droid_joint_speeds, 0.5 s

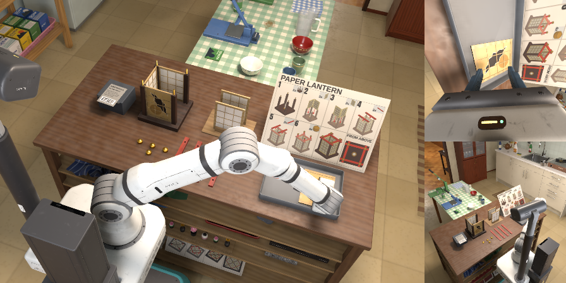R joints 70 51 82 56 47 -21, 422 -587 82, 64 2 -77, 77 3 64, 57. Torso joints 490. Base. Camera -476 -407 1282, 63 16 -76, 31 -95 6

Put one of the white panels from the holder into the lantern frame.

[-0.37, -0.43, 0.34, -0.51, -0.20, 0.76, 0.74, 0.000, 0.000, 0.000, 0.000]
